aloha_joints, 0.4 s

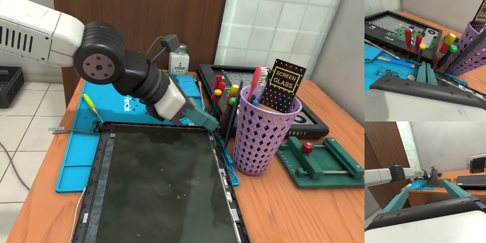R joints 18 40 1 123 87 77 13, 562 -24 256, 30 95 -7, 95 -30 1, 110. L joints 12 96 -81 42 69 18 16, 806 685 31, 44 69 -57, 85 -53 2, 2. Camera 1041 243 343, -48 69 -54, 77 62 12
[0.207, 1.670, -1.417, 0.728, 1.199, 0.310, 0.283, 0.02, 0.323, 0.705, 0.017, 2.151, 1.510, 1.345, 0.235, 1.00]

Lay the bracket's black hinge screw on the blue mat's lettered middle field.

[0.178, 1.577, -1.253, 0.839, 1.251, 0.240, 0.038, 0.07, 0.323, 0.704, 0.017, 2.151, 1.510, 1.345, 0.235, 1.00]
